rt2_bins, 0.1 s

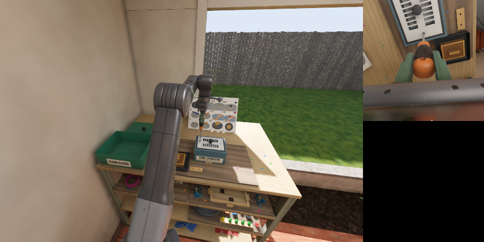R 524 -470 1145, 0 0 -100, -71 70 0, 31. Camera -88 -40 1577, 77 -37 -52, -43 -90 0

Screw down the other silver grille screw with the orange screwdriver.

0 127 129 128 127 129 85 206
